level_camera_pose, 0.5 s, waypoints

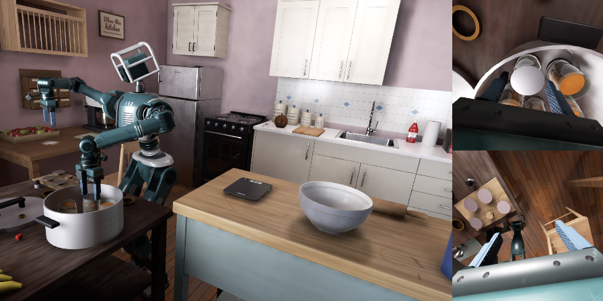R -950 347 1583, 1 100 1, -73 0 68, 100. L -505 523 1075, 0 100 0, 86 0 -50, 70. Base. Camera 633, 2 27 96, 100 -8 0
R263587646501600501427500568100 L374631519500600500586500450070 B500500500

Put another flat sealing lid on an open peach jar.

L372617520500600501587500451076
